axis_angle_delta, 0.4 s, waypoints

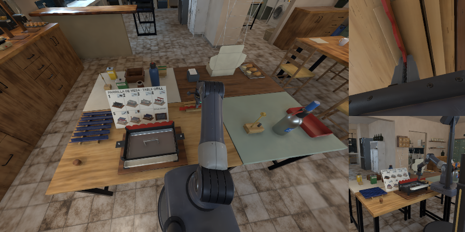R 679 -148 41, 1 1 -100, 100 2 1, 5. Base. Head -8 52. Camera 16 142 793, 61 -9 -79, -14 -99 0

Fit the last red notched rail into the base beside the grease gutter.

position: -0.8 0.5 3.9; rotation: 0.13 0.49 -0.86 0.6; gripper: 0.0
base: 0.0 0.0 0.0
head: 0.0 0.1
